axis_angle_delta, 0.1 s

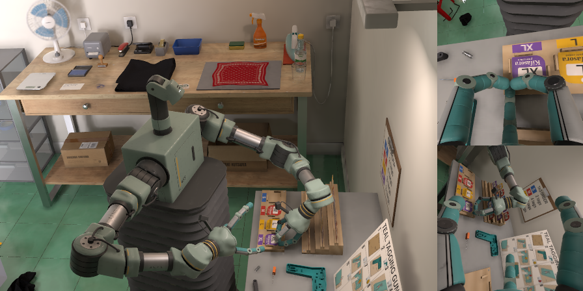R 404 -221 277, 31 93 -20, 89 -21 40, 142, tips 0 -82 147, 71 41 147, -71 41 147. L 442 -10 41, -56 -28 -78, -59 79 14, 4, tips 0 9 133, 9 -5 133, -10 -6 147. Base. Camera 875 -1336 1383, -36 75 -55, 92 38 -8

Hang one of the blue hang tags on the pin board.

right position: 0.0 0.0 0.0
left position: 2.0 2.5 1.9; rotation: 0.35 -0.93 0.11 16.2; gripper: 0.3; thumb: 0.0 0.0 0.0; index: 0.0 0.0 -0.1; middle: 0.0 0.0 0.0
